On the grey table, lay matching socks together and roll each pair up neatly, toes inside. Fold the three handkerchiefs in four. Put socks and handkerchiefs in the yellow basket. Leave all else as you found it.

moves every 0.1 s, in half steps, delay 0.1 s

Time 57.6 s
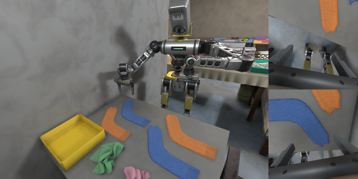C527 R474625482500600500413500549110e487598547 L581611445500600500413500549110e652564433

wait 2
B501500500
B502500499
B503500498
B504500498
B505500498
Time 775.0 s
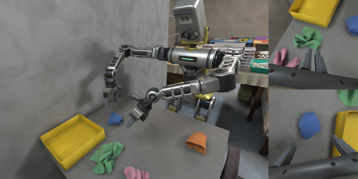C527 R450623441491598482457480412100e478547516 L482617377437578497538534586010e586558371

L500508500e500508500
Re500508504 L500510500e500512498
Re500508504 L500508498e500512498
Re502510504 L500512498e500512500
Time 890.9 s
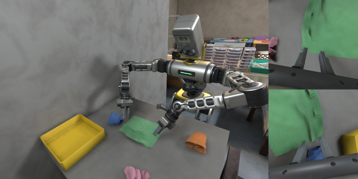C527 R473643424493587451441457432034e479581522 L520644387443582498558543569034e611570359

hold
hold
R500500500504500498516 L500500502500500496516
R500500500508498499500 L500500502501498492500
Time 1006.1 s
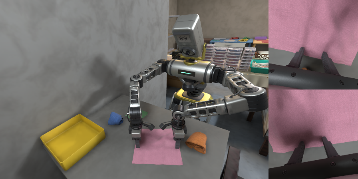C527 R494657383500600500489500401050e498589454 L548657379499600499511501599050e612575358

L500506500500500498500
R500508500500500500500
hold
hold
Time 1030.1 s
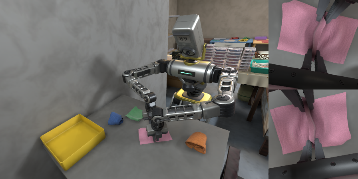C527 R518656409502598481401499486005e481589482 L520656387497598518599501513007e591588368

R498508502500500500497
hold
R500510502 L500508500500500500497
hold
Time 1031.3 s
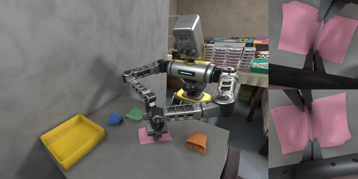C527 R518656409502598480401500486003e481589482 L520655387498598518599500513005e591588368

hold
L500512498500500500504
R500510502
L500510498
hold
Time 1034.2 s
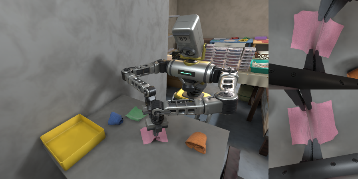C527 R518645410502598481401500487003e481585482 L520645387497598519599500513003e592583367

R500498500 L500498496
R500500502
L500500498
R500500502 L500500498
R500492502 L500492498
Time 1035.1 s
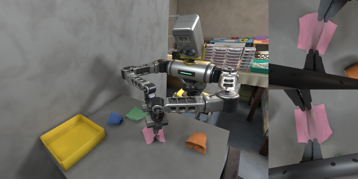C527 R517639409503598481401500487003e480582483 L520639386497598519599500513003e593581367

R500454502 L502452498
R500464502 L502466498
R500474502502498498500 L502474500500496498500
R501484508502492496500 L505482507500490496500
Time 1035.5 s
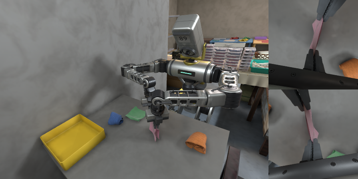C527 R517630410503598481401500487003e480578483 L520630386497598519599500514003e593575367

R503490512503486494500 L509488511501486494500
R506492521503484492500e496494516 L516492520503484492500
R509494527503484492500 L521492528503484492500
R513494535503484494500 L527492537503484492500e511486495
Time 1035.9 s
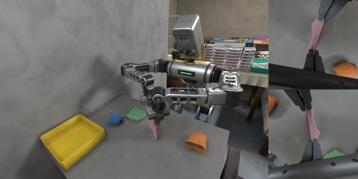C527 R518628412508598483402504479003e480577485 L522628389499598520597496522003e594574366

R516494540503482494500 L530494541501484492500
R518496542503484492500 L532496545503484492500
R518498544503484492500 L533496548503484492500
R518496544503484492500 L535496548503482492500
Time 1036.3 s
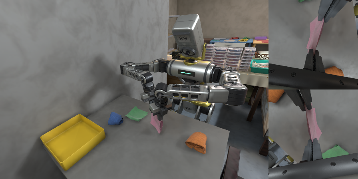C527 R522626421516598486406510466003e478577491 L529626399502598522593490534003e596572365

R518496544505484492500 L535498548503482492500
R516498542505484492500 L533498548503484492500e506490499
R516500540503482494500 L532498545503484492500e504486500
R514500538505484494500 L530500543503484492500
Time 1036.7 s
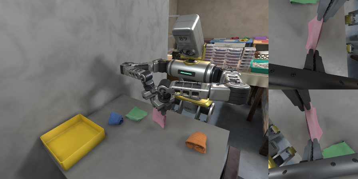C527 R525626429522597490411515457003e477578497 L535626408504597524589486544003e598571364

R513500535507486493500 L528500541505484492500
R513500533507486493500 L526500539507486491500
R513500535507484493500 L524500539507486491500
R513502535507484493500 L524502541507486493500
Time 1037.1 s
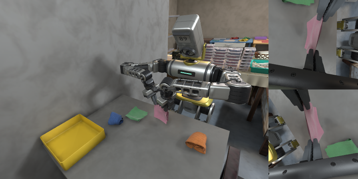C527 R528626437528596497418522446003e477579501 L541625418507596528581478554003e599570364

R513502533507486493500 L526502541507484493500
R513500533507486495500 L526500541507484491500
R513500533507486495500 L524500541507486491500
R513502533507486493500 L524502541505486492500e496494504
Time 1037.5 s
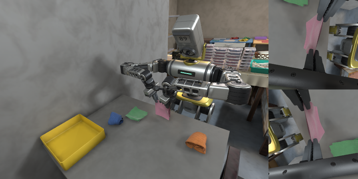C527 R531626445533594504426528439003e477580504 L546625426508594533574472561003e599570364

R513502533507486493500 L524502541505486492500e498494502
R513502533507486493500 L524502543507486493500e496496504
R511502533507486493500 L524502543507486491500
R511502533507484495500e499498510 L522502542507486491500
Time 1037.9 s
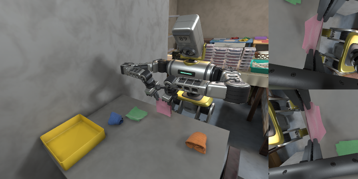C527 R534626452537592512434535433003e477582507 L551626435509592538566466567003e598570365

R511502531507486495500 L522504542507486493500
R510502523505490494500 L517504532505488494500
R507502515504494496500 L512502519502494496500
R501502508 L507502511502498498500
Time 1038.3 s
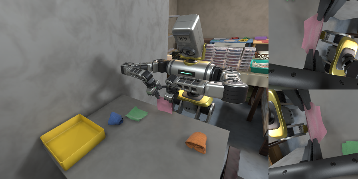C527 R536627458540590519442540429003e477582509 L554626442510590542558461572003e597570365

R500502502500498500500
R500500500
hold
hold
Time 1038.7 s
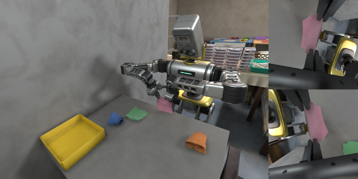C527 R537627458540590519443541429003e477582509 L555627443510590543557460571003e596570365

hold
hold
hold
hold
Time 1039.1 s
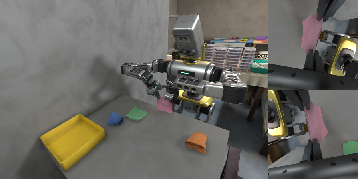C527 R537627458540590519443541429003e477582509 L555627443510590543557460571003e596570365

hold
hold
hold
hold
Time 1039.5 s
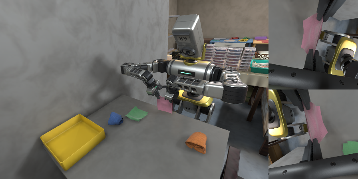C527 R537627458540590519443541429003e477582509 L555627443510590543557460571003e596570365

hold
R502502504502500498500 L504502502502500498500
R505506509504500496500 L505504507504500496500
R509512511507500495500 L509510511507500493500
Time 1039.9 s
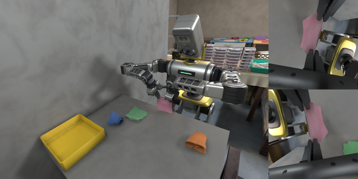C527 R537627459540589520443542429003e477582509 L555627444510589544557458571003e596570365

R509516509509498493500 L509518511509500491500
R502522502 L504524502
R496526496 L497526494
R493526491 L493524489
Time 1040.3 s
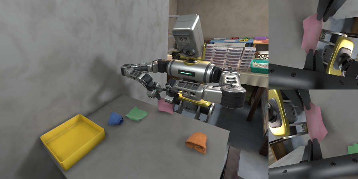C527 R538630460544587524445547431003e477585508 L556630445514587548555453569003e596575365

R489524487 L489522487
R486520483 L487520485
R484518482 L486520483
R484518480 L484518480
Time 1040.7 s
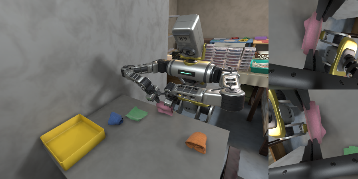C527 R536636457544587524445547431003e477587507 L554636442514587548555453569003e596578365

R486518481 L486518481
R486518483 L486518481
R486518483 L486520481
R486520483 L486520483
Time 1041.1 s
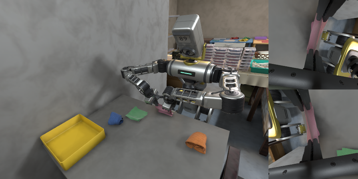C527 R532640453544587524445547431003e477589505 L551640438514587548555453569003e596581365

R486520483 L488520483
R485520484 L488520483e500506500
R487520485 L486520483e500504500
R486520483 L486518483
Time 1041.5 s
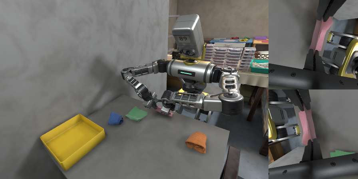C527 R530644449544587524445547431003e478591502 L548644434514587548555453569003e596583365

R486518483 L488520483
R486520483 L488520483
R486520483 L486518483
R486518483 L486518483
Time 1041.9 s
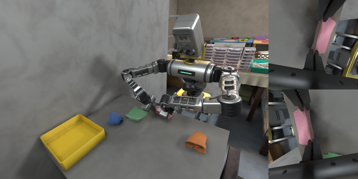C527 R527648445544587524445547431003e478592500 L545648431514587548555453569003e596585365

R486516483 L486516481
R484514480 L484514480
R484512480 L484512480
R487508485 L487508485
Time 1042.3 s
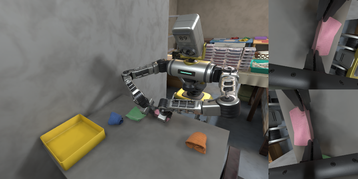C527 R523652441544587524445547431003e479594497 L541652427514587548555453569003e595588366

R493504491e499492492 L493504491
Re498492496 L496502496
R498500498
hold
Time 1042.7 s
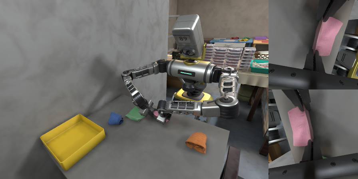C527 R522652439543587524445547431003e479594495 L540653425514587548555453569003e595589366

hold
R502496504 L504496502
R505490509502500500500 L507490507
R511482515502500498500 L511482513502498498500e500486498
R514476519502500498500 L516476520
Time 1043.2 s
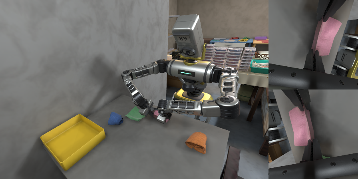C527 R522652440543587524445547431003e479593495 L541652425514587548555453569003e595588366

R516472522502500498500 L518472522502500498500
R516472522504500498500 L518472522504500498500
R516472522 L518474522
R518472522502500496500 L518472522502500496500
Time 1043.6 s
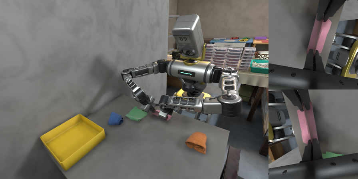C527 R526646444545586526446549432003e478592498 L544646430515586550554451568003e596585365

R518472522502500496500 L518470522502500496500
R516472522504500498500 L516470522
R516470522504500498500 L516472520504500498500
R516470522 L518470520
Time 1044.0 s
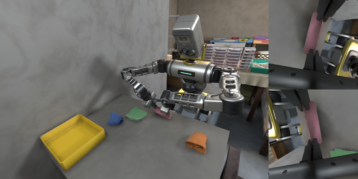C527 R529640449546584527446551433003e478590501 L548640435516585551553449568003e597583364

R516470522502500496500e501494508 L518470522502500496500e500482500
R516472522504500496500e499486510 L518472522502500496500e500478502
R518474522 L518476522e500486500
R518476522502500498500 L520476522504500498500e502490500
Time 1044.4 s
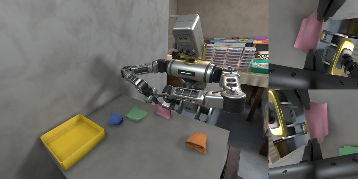C527 R533634454548583529447553434003e477587503 L551634439517583553552447567003e597579364

R520478524502500496500 L520478524504502496500e500492500
R520480526504498496500 L520480526
R521480528 L521480528502500496500
R521484528504500498500 L522484526
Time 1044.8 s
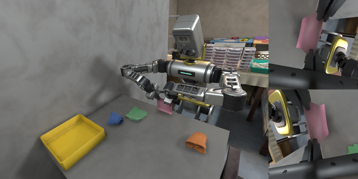C527 R537629459549582531448556435003e477585506 L555629444519582554552445565003e597577364

R516490520 L516488520504500498500
R511494513502500498500 L511492513
hold
hold
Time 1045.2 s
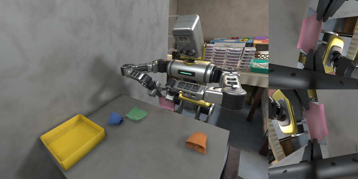C527 R541626463549581532448557436003e477585508 L559626449520581556551443564003e597577365

hold
hold
hold
hold
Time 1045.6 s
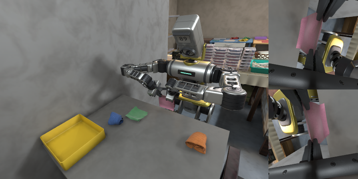C527 R541626463550580532449557436003e477585508 L559626449520580556551443564003e597577365

hold
hold
hold
hold
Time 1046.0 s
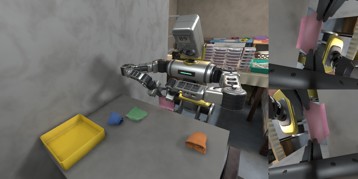C527 R541626463550580532449557436003e477585508 L559626449520580556551443564003e597577365

hold
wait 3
R496500496498500502500 L498500496498500502500
R493500491493500505500 L493500491493500505500
R486500483487500509500 L486500483487500509500
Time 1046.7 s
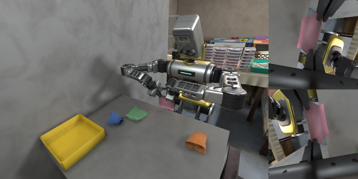C527 R541626463549581531448556436003e477585508 L559626448519581555551444565003e597576365

R478500476481500514500 L480502474481500514500
R477500472478500516500 L477502472478500516500
R477500472478500516500 L477502472478500516500
R477502472480500516500 L479502472478500516500
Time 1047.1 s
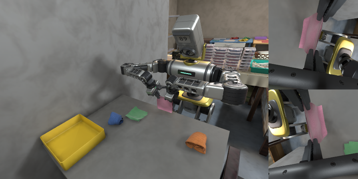C527 R536626458540589519443541429003e477583508 L554626443510589543556459572003e596571365

R477502472480498518500 L479500472480500518500e501464508
R479502472478498518500 L479500472480500516500
R479502472478500516500 L479502472478500516500
R476502474478500516500 L479502472478500516500
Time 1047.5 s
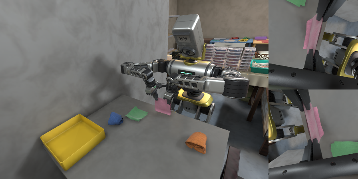C527 R532627451529596505440522423003e477581509 L550627437499596529560477576003e597564366

R478500474478500518500e501486506 L478502474478500518500
R478500474478500518500 L478502474478500518500
R478502474480500516500 L478502474478500516500
R478502474480500516500 L478502474478500516500
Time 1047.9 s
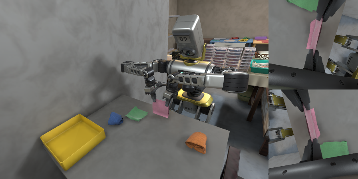C527 R527627446516598490438502421003e477579510 L545627431486598514562498578003e597559368

R478502474478500516500 L480502474478500516500
R480502474478500518500 L480502474480500518500
R480504476478500518500 L480504474480500516500
R480504474478500516500 L480502474478500516500e493478513
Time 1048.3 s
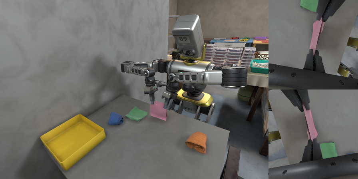C527 R523627441506597476439485422003e477580512 L541628426476597500561515578003e596555370

R478504476480500516500 L480502474478500516500e490478515
R478504476480500516500 L480502476478500518500
R480504476478500518500 L480504476478500518500
R480502476478500518500 L480504476478500516500
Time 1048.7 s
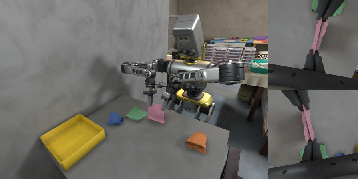C527 R518628434493591460442464427003e477581513 L536628420463591483558537573003e594552373

R480502476480500516500 L482502476480500516500
R487502485489500509500 L486502481485500513500
R495502493496500504500 L491502489491500507500
L496500496496500504500
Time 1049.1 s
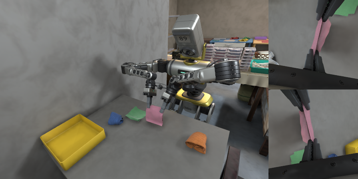C527 R515629430485585450446450432003e477583514 L533629416454584472553551567003e591551375

L500500498
hold
hold
hold
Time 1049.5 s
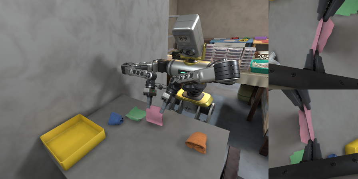C527 R515629430485585450447450432003e477583514 L533629415453583471553553567003e591551376

hold
hold
hold
hold
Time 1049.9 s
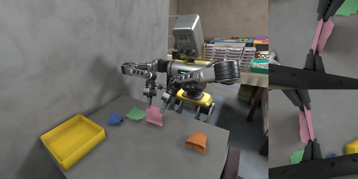C527 R515629430485585450447450432003e477583514 L533629415453583472553553567003e591551376

hold
hold
hold
hold
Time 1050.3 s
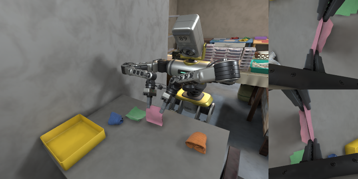C527 R515629430485585450447450432003e477583514 L533629415453583472553553567003e591551376

hold
hold
hold
hold
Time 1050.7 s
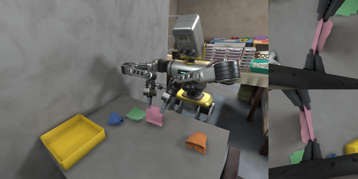C527 R515629430485585450447450432003e477583514 L533629415453583472553553567003e591551375

hold
R494498495 L494498495
R487496491 L489496491
R476492482498500502500 L478492482498500500500
R466488477 L466490477
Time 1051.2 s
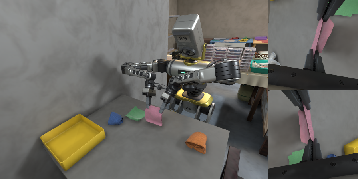C527 R513628429485585450447450432003e477583514 L531628414453583471553553567003e591551375

R460488474498502502500 L463490472498500502500
R461490472496502502500 L463490472e502498502
R461490472496500504500 L461490472
R458490474 L460490474
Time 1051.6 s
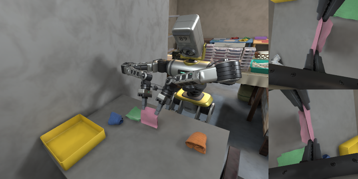C527 R505626423483584448447448433003e477583514 L523626408452583470552554566003e592551375

R458492474498500502500 L462494476498500500500
R458494474498500502500 L460494476498500502500
R460494476498500504500 L460494476
R460496476e499492492 L460494474498500502500
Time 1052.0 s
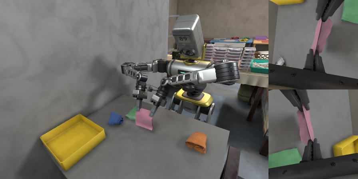C527 R496625417482583447448446434003e477583513 L514625403452582470552555566003e591552375

R458496476498502502500 L460496476
R458498478496502502500 L458498476498500502500
R458500478 L458500478
R458500478498500502500 L460500478498500502500e483508510
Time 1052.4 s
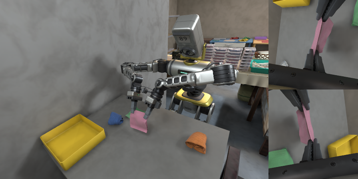C527 R487624412481582445448444435003e477582512 L505624398451582469552556565003e588554376

R458500478498500502500 L460500478498500502500e483506512
R458502480498500504500 L458500478498500502500
R458502480498500504500 L458502478498500502500
R456502480 L456502480498500504500
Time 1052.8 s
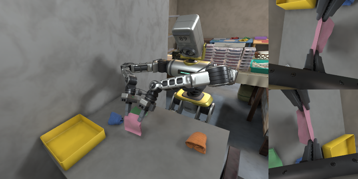C527 R478624408480581444449443436003e477582510 L496624393451581468551557564003e584556378

R456502480498500502500 L456502482
R456504482496500502500 L456504482498500502500
R456504482 L458506482498500502500
R456506482498500502500 L456504482496500504500
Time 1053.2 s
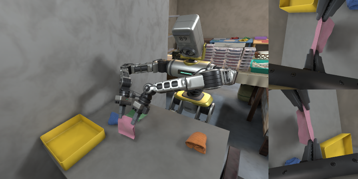C527 R469625403479579443450441437003e477583507 L487625389450580467551558563003e580561381

R456506482498500504500 L456506482
R453508483 L456508482498500502500
R453508483498500502500 L455508484498500502500
R455508486498502502500 L457508484
